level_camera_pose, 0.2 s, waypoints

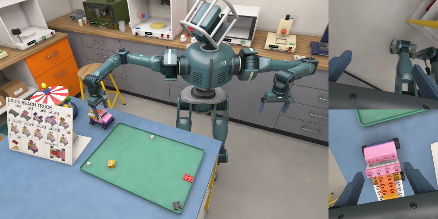R -411 797 928, 0 100 0, -43 0 -90, 73. L 535 758 831, 1 100 -1, -100 1 6, 110. Base. Camera 906, -3 66 75, 100 5 0
R397699482500600500457500410073 L634690458501600499400501506110 B500500500

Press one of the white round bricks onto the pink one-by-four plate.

R403696479500600499456499410033 L634690458500600500400500506110
